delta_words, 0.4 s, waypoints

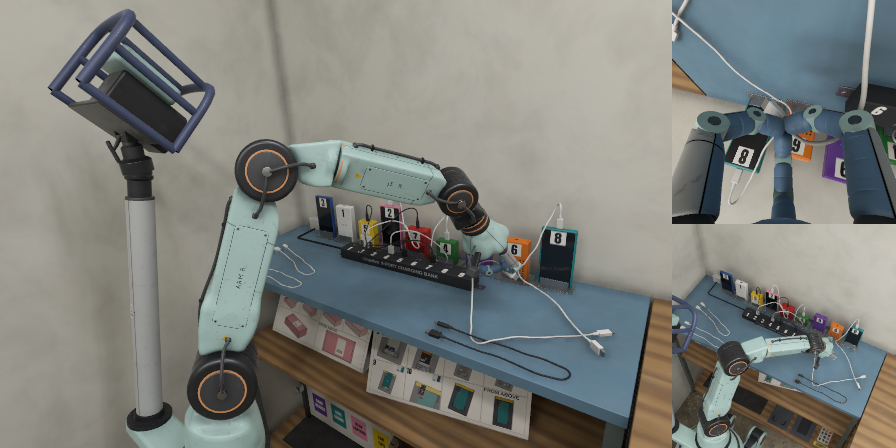R 326 427 772, 51 82 25, -40 -3 91, 2, tips 0 -8 131, 9 4 132, -9 4 131. Base. Camera 527, -4 34 94, 99 11 0

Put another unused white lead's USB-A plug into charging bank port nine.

R left 50 up 10 away 30 tipaway 19 cw 19 tipleft 10 close 2t500501500i497499498m504499498 B500500500
